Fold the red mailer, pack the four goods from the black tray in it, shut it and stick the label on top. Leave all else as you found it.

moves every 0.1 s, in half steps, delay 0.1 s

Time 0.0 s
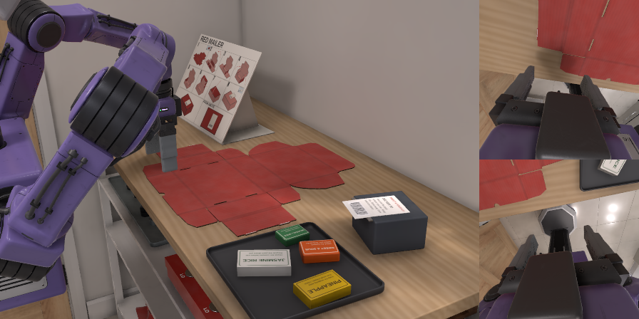C523 R458602493500600500544500410094e460550410 L437618602500600500544500410094e394540534

hold
R500496500 L500496500
R500488500e500488500 L500488500e500488500
R500474500e500474500 L500474500e500474500
R500460500e500460500 L500460500e500458500
R500450500e498452501 L500450500e500452500
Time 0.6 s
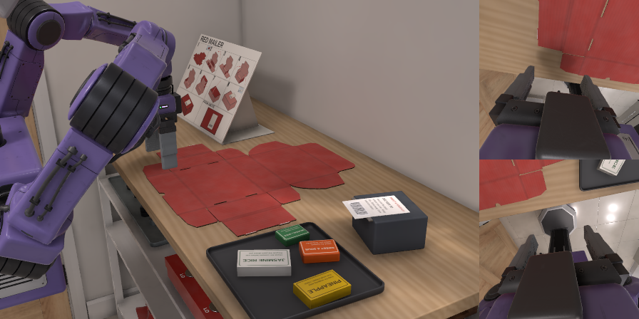C523 R459600493500600500544500410094e460548410 L437616602500600500544500410094e394538534

R500438500e496446499 L500438500e497448499
R500442500e496446499 L500442500e497448499
R499446498e500450500 L500446500e497450499
R497452499e500452500 L499452498e500452500
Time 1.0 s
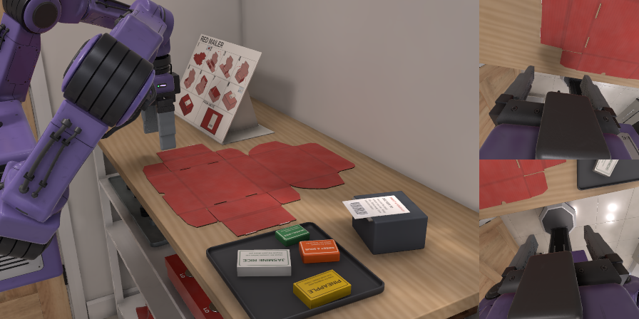C523 R459590494500600500544500410094e459539410 L437606602500600500544500410094e393529534

R500452500e500452500 L500452500e500452500
R500450500e498450501 L500450500e500452500
R500454500e500452500 L500454500e500452500
R500452500e500452500 L500454500e500452500
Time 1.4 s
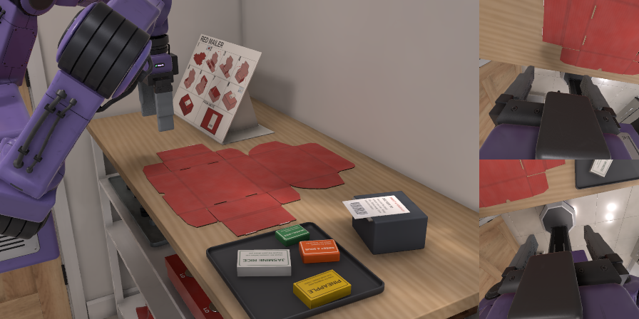C523 R459581493500600500544500410094e459530410 L437597602500600500544500410094e393520534

R500454500e502452499 L500454500e500452500
R500452500e502452499 L500452500e500450500
R500452500e502452499 L500450500e500450500
R500450500e500450500 L499450498e500450500
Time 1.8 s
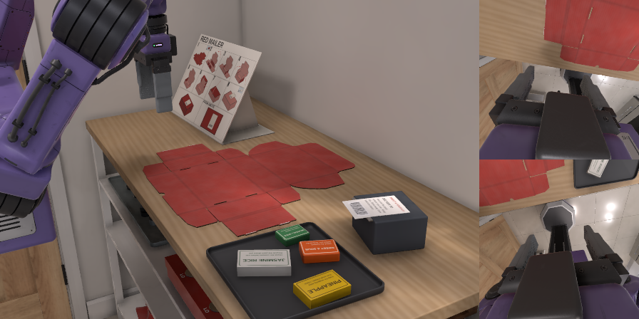C523 R459572493500600500544500410094e460521410 L437588602500600500544500410094e393512534

R500450500e500450500 L500450500e500450500
R500452500e500450500 L500452500e500450500
R500458500e502452499 L500458500e503452501
R500468500e504460501 L500468500e504458501
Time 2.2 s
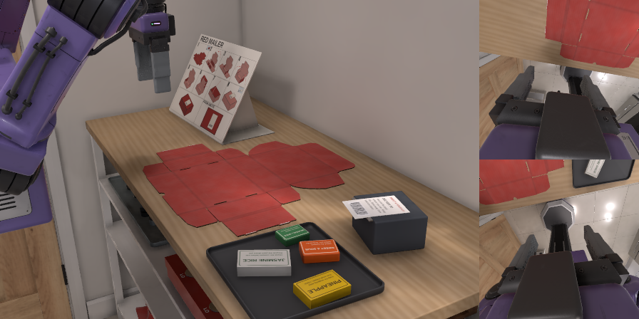C523 R459564493500600500544500410094e460512410 L437580602500600500544500410094e393502534

R500482500 L500482500e504474499
hold
hold
hold
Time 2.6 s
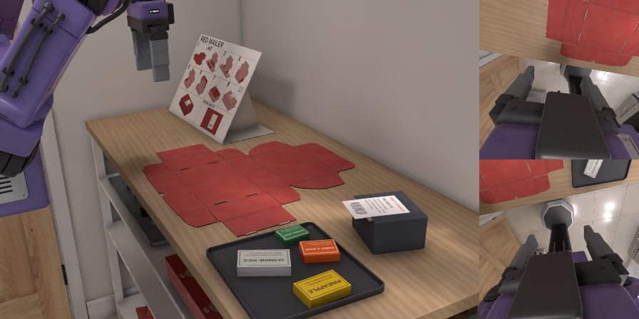C523 R458559493500600500544500410094e460507410 L437575602500600500544500410094e394497534

hold
hold
B502500507
B508500522
L499500503 B513500539
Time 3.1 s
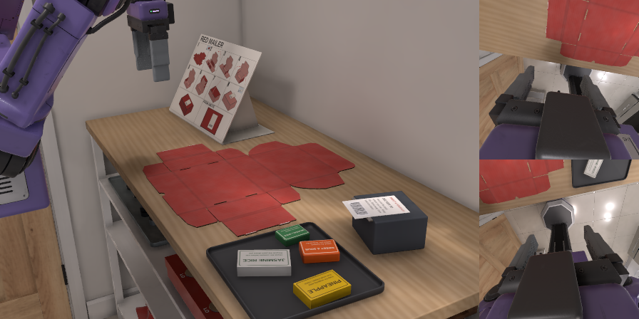C523 R458559494500600500544500410094e461507410 L437575602500600500544500410094e394497534

B515501545
B512500537
B506500518
L497496492
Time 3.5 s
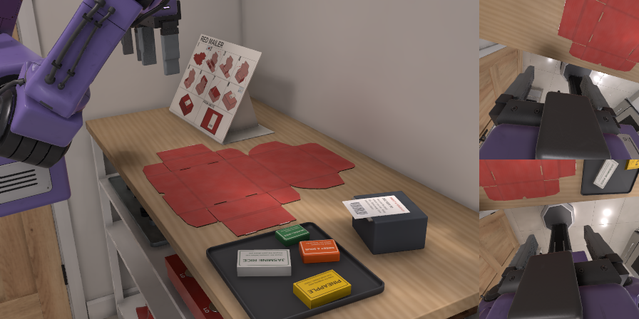C523 R461559507500600500554500416094e472507423 L427575612500600500554500416094e391497539

hold
hold
hold
hold
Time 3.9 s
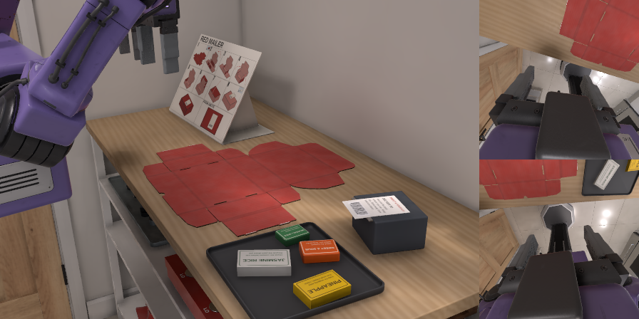C523 R460559506500600500555500416094e472507424 L426574611500600500555500416094e391497539

hold
hold
hold
hold
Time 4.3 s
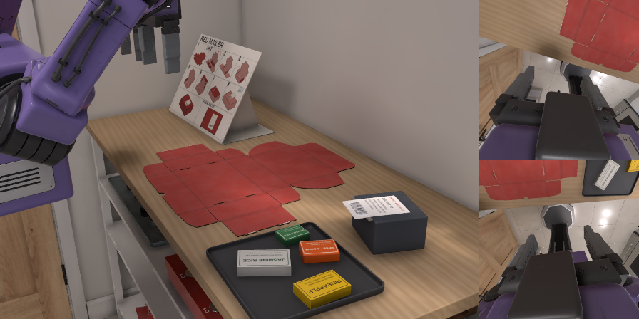C523 R460559507500600500554500416094e472507424 L426575612500600500554500416094e391497539

R500500500
hold
R504514505500492500488 L509514508500510500487
R511538509500478500500 L524534519500528500500
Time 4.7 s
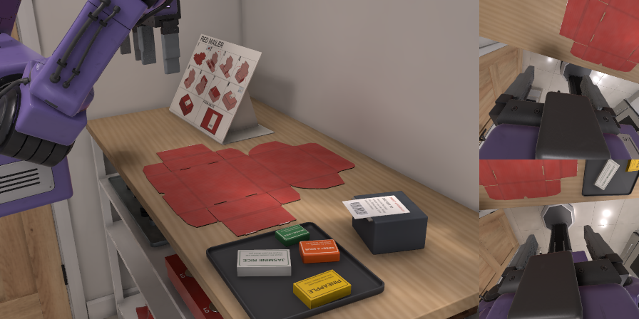C523 R460559507500600500554500416094e472507423 L426575612500600500554500416094e391497539

R522570514500462500481 L539558527500548500482
R529596517500448500500e556554521 L548576534500562500500
R534610518500440500481e562568521 L546588529500570500482
R534616512500436500500e562576519 L538592519500572500500
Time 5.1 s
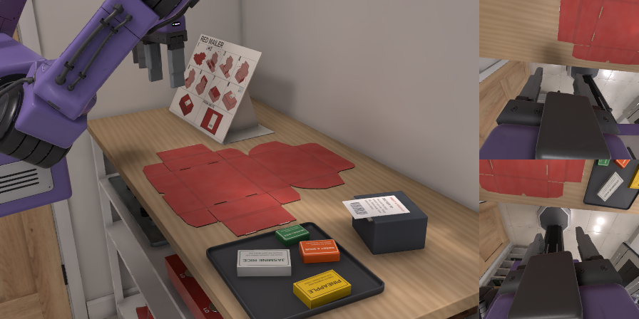C523 R463569509500600500570500429064e478512426 L432583616500600500532500405062e394500547

R532616506500434500481e555578513 L527590505502574499482
R529616498500434500500e549582508 L520588495501574497500
R530616494502434499484e544584504 L511588490501574497482
R529618492502434499500e537584498 L505588484500574500500
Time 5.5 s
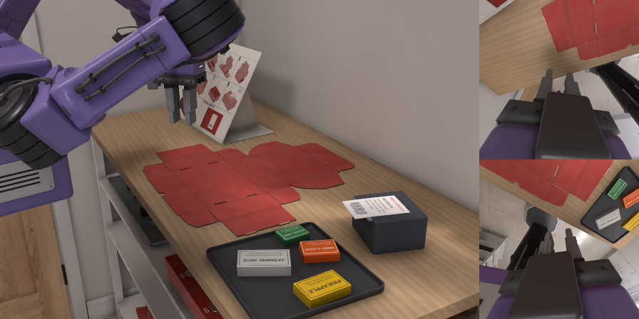C523 R469591510500600499593500463026e489526429 L437600618500600500486500401026e397504556

R528618490502434499490e532584495 L498588475500574500493
R526618485500434500500e526584491 L491590467500574500500
R526616478500436500500e521584487 L481590458499574498500
R525616474499440498500e516580484 L470588449500574500500
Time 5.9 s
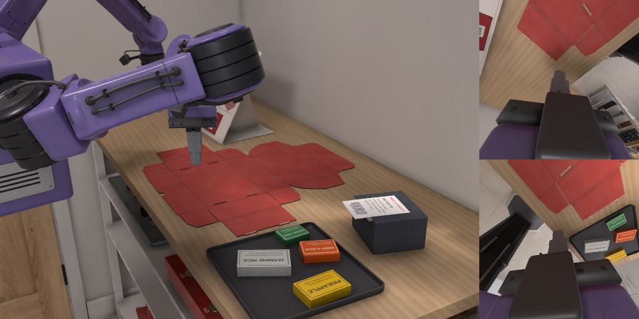C523 R475613509499600500600501504000e495542429 L438617614500600499443499418000e399508563

R522612478501448497500e510574486 L466590444500566500500
R515608482502456499500e507566489 L467592448502554499500
R509594489502470499500e504554494 L476590460499536498500
R502578495e503542503 L488578477
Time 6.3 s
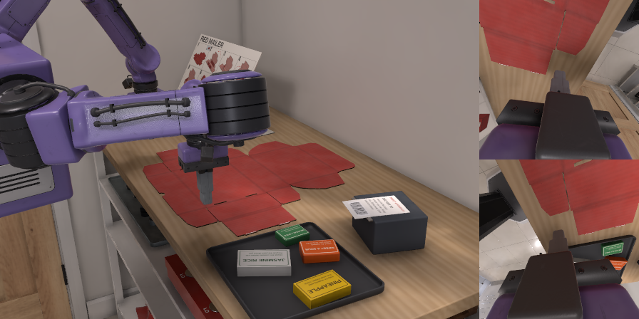C523 R479634505500600500592500538000e497556426 L432634605499600500414499449000e399511568

R498552501 L497556491500506500500
R499526503 L501530497
hold
hold
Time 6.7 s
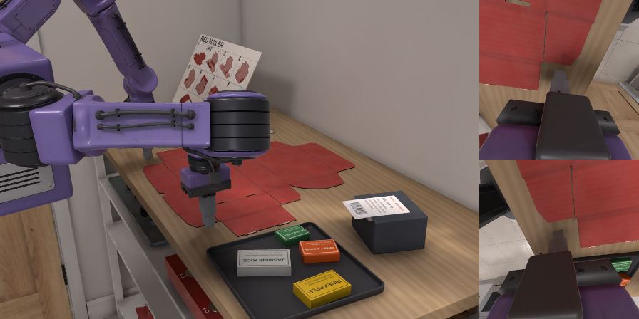C523 R479645504500600500590500544000e498562427 L431645602500600500410500456000e402517572

hold
hold
hold
Le492500507
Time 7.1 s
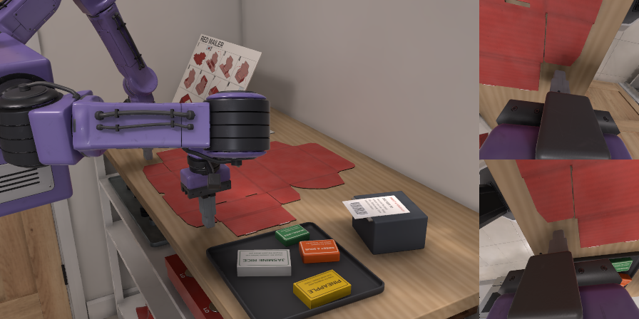C523 R479645504500600500590500544000e498562427 L431645602500600500410500456000e402517572

Le476500523
Le462502538
Le455504547
Le452506550
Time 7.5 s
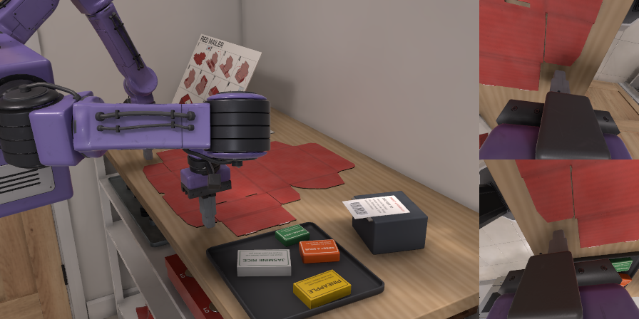C523 R479645504500600500590500544000e498562427 L431645601500600500410500456000e399517575

Le450510551
Le446516552
Le440522554
Le437530556
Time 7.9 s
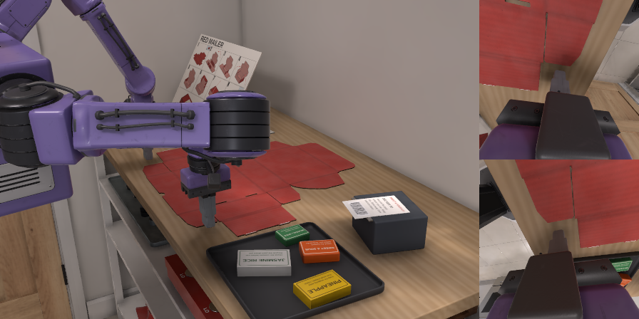C523 R479645504500600500590500544000e498562427 L431645602500600500410500456000e390519584

Le431538558
Le428548556
Le424560556
Le425570551
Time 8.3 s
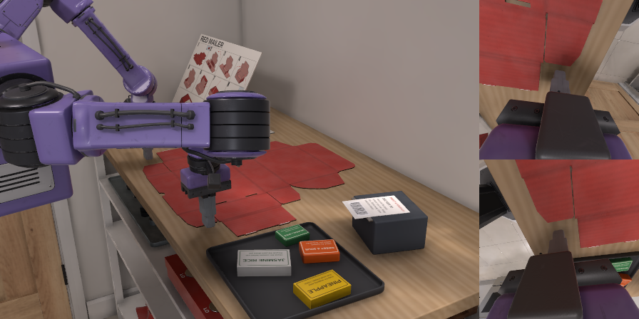C523 R479645504500600500590500544000e498562427 L431645602500600500410500456000e378525595

Le425578547
L500500500e429582539
Le439588532
Le445586523
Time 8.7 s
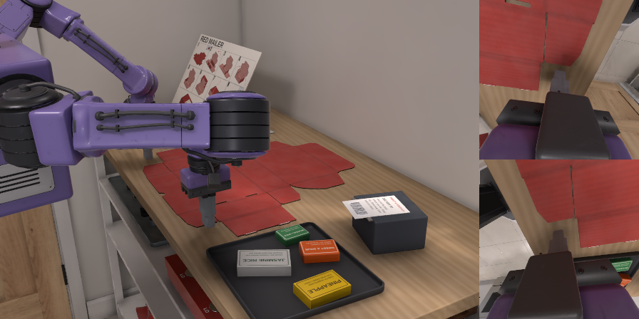C523 R479645504500600500590500544000e498562427 L431645601500600500410500456000e364539604

Le455580516
Le459578510
L500500500e472560505
Le482538502
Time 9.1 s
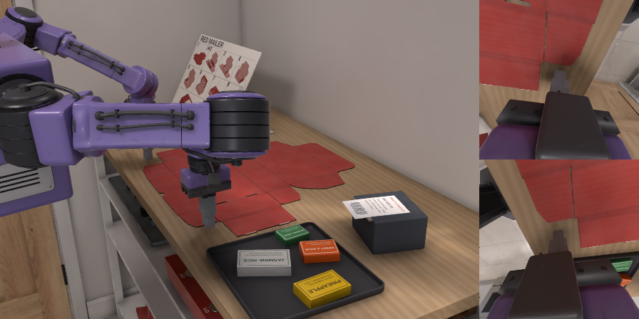C523 R479645504500600500590500544000e498562427 L431645602500600500410499456000e355554607

hold
hold
L502498499
hold
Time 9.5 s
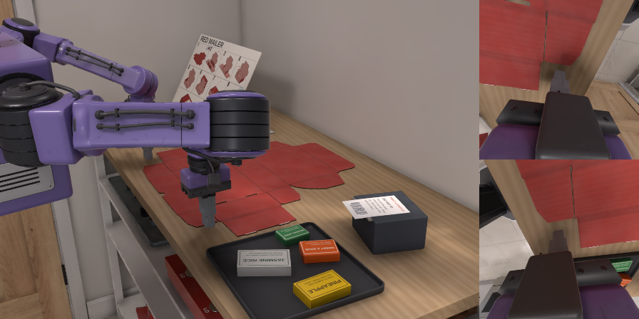C523 R479645504500600500590500544000e498562427 L431645602500600500410500456000e353559607

L500500500
R501504502 L500504500
R501508504 L503508501
R501512504 L504510501
R501512504 L504512501
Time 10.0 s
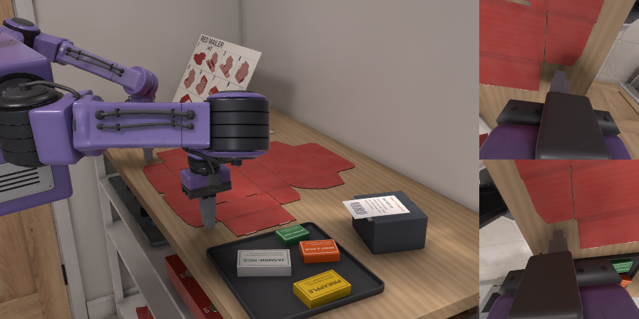C523 R479646504500600500590500544000e498562428 L431646602500600500410500456000e353559607

R503512503 L504512501
R501512504 L503514501
R501512502 L503512501
R500512500 L500514500
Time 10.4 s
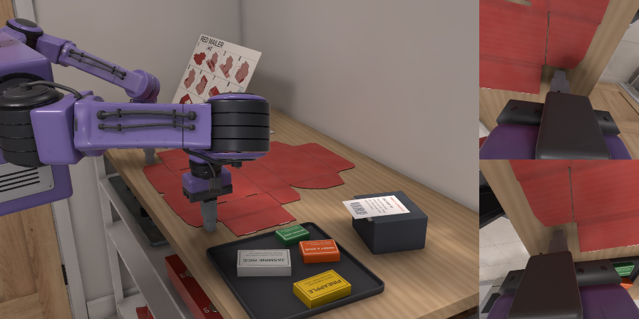C523 R479648505500600500590500544000e498563429 L432648602500600500410500456000e355559608

R500514500 L500512500
R500500500 L500500500
hold
hold
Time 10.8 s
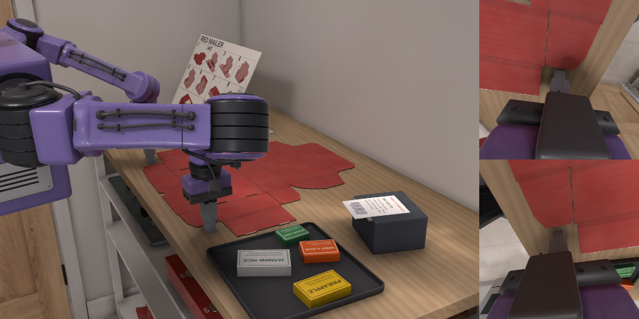C523 R479649505500600500590500544000e498563429 L432649602500600500410500456000e356560608

hold
hold
hold
R500500500490500495500 L500500500512500504500
R500500500480500490500 L501500497522500509500
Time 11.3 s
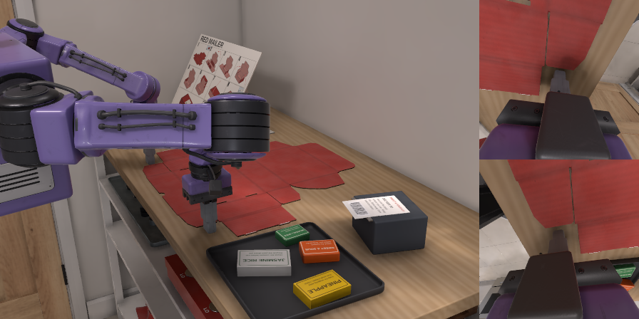C523 R479649505500600500590500544000e498563429 L432649602500600500410500456000e355560608

R501504502475500488500 L501502496525500512500
R498508505478500491500 L502506495520500510500
R497510510485500494500 L505508490513500506500
R494510515 L507510485
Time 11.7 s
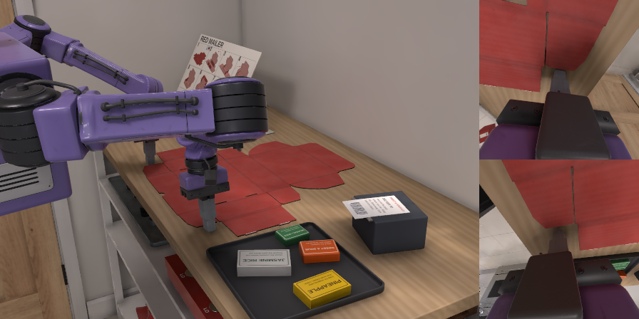C523 R479648505507599486590500544000e497560439 L432648602494599515410501456000e361558607

R490512520497500499500 L511510482501500502500
R489510523 L512510479501500502500
R492506520497500499500e496508520 L508504487501500504500
R493500517498500501500 L507500489501500502500
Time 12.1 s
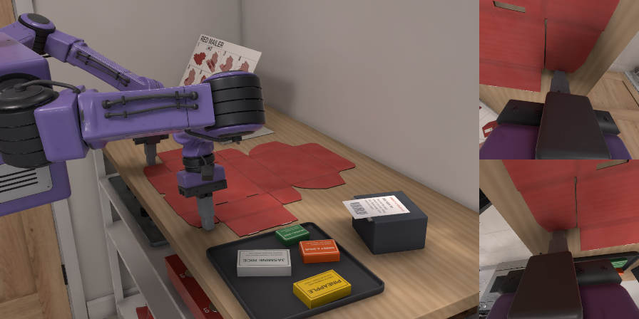C523 R478648506509598482590500544000e497559444 L433648600492598519410501456000e364557607

R493494517496500499500 L507492489503500503500
R493486517492502496500 L509486489508500504500
R493478515489500493500 L507478485510500505500
R491472516487500494500 L508472480513500506500e528486495
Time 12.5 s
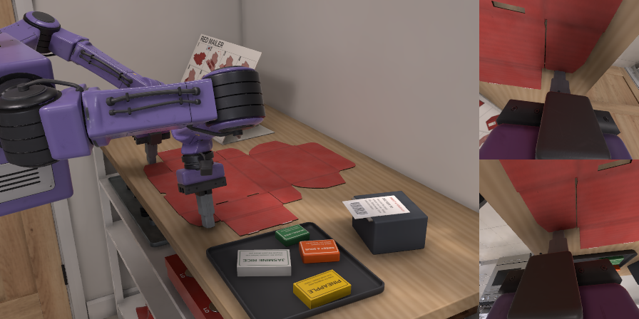C523 R479647507512596475590500544000e496559448 L433647601488596525410500456000e367555607

R489468517485500493500 L507470477515500507500e535484492
R488468521485500493500 L509470476516500509500e537484491
R489478518490500495500 L510480480508500506500e531486492
L507494483501502502500
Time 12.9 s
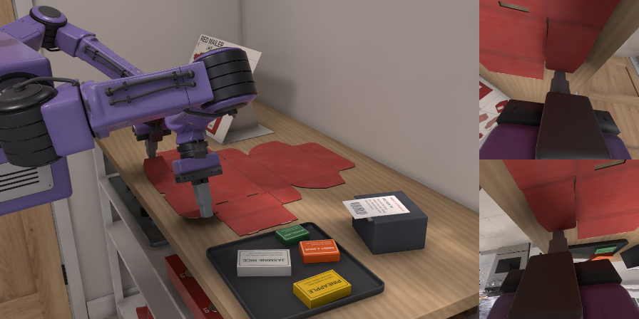C523 R478641508518591463590500545000e493553457 L433641599482591538410501455000e373552605

hold
hold
R498512505520502510500 L502516493480500492500
R501522496533502516500 L499526503468500486500
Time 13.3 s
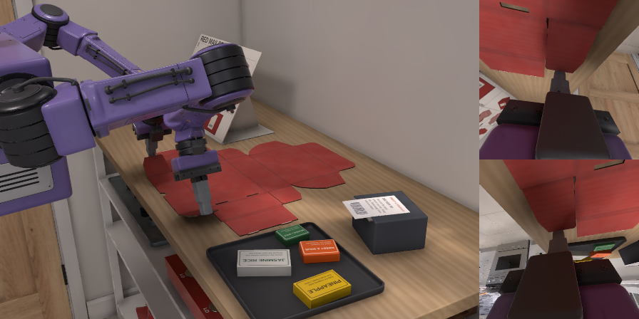C523 R478641508519590461590500544000e492552459 L433640599482590539410501456000e375551605

R505530490541500520500e534540395 L494534508457500481500
R506530487541500520500e528546389 L493532511457500479500
R505530490539500521500 L494530508459500480500
R501526496536500519500 L497526503464500481500
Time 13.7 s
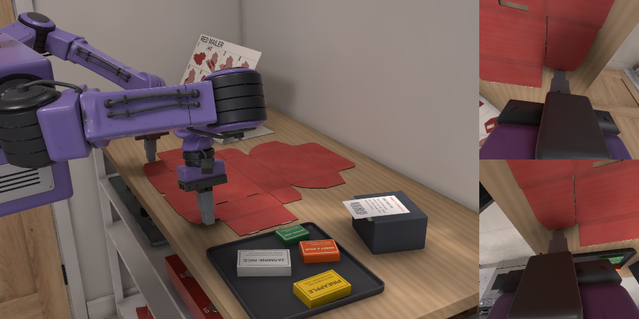C523 R479646506508598484590500544000e497558444 L432646601492598516410500456000e364556607

R494518508528500514500 L501518497474500486500
R489508518517500507500 L504510494484500491500
R490492520508500504500
R491478518
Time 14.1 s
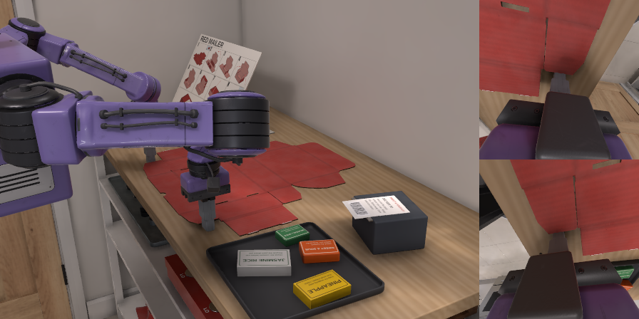C523 R478649507500600499590500544000e498563432 L432649601500600501410500456000e357559608

R491466518
R488460521e501486508
R484458529
R478458541
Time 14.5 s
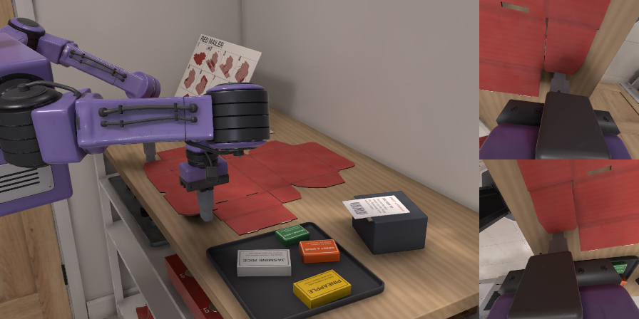C523 R477643509500600499590500544000e498561433 L432649601500600502410501456000e356559608

R468468562
R461480577e489494580
R458498586e484504590
R459508584e480514589
